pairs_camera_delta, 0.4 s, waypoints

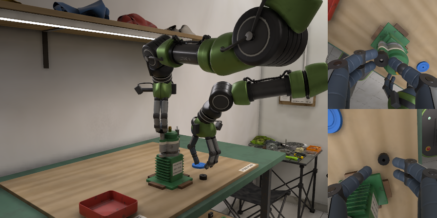R 130 176 970, 0 99 13, 67 9 -73, 34, tips 0 -26 145, 12 25 146, -12 25 147. L -5 54 902, -1 99 12, 12 -12 99, 18, tips 0 18 144, 12 -16 146, -12 -18 146. Base. Camera 366, 0 -99 -12

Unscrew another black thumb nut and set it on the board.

R: position x=+0 y=+0 z=+0 thumb thumb_x=+0 thumb_y=+1 thumb_z=+0 index index_x=+0 index_y=+0 index_z=+0 middle middle_x=+0 middle_y=+0 middle_z=+0 | L: position x=+2 y=-14 z=-2 rotation rx=-0.3 ry=+52.8 rz=+6.9 grip=+13 thumb thumb_x=+0 thumb_y=+6 thumb_z=+1 index index_x=+0 index_y=-8 index_z=+0 middle middle_x=+0 middle_y=-6 middle_z=+0 | base forward=+0 left=+0 turn_left=+0.0
